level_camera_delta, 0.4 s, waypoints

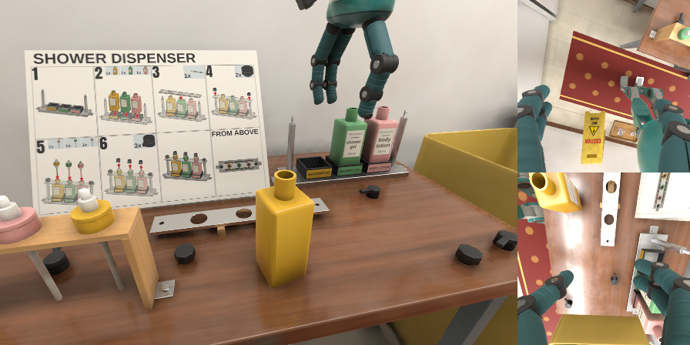R 118 59 341, 0 100 1, -30 -1 95, 75, tips 0 -47 145, 12 46 146, -12 45 146. L -445 -89 -54, 0 100 0, 89 0 45, 126, tips 0 75 145, 12 -74 147, -12 -74 147. Base. Head -27 27. Camera 263, 0 45 89, 100 0 0

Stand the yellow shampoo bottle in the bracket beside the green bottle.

R410526393499489500501t500500500i500500500m500500500 L500500500
